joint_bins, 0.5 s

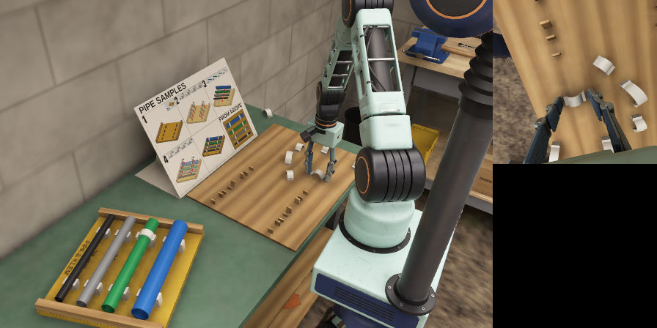R joints 54 45 -1 111 1 24 39, 288 -371 33, 0 0 -100, 100 -10 0, 58. Torso joints 432. Base. Camera -70 749 943, 38 -69 -61, -87 -50 2

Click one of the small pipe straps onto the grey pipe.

128 128 128 128 128 128 128 64 128 128 128 128
